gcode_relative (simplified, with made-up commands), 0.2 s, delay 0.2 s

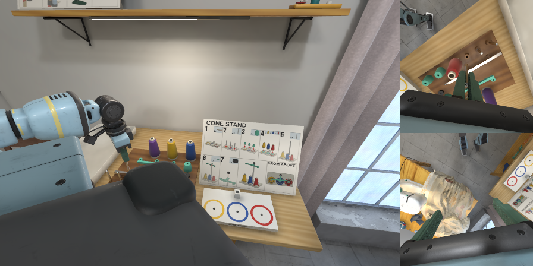R 401 -159 498, 0 0 -100, 0 100 0, 110. L 162 625 194, 0 1 -100, 1 100 1, 7. Base. Head 53 34. Camera 98 70 636, 50 66 -56, 80 -61 0

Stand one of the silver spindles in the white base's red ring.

T2 G91 G1 X29.1 Y-36.1 Z1.1 A0.0 B0.0 C0.0 S0.0
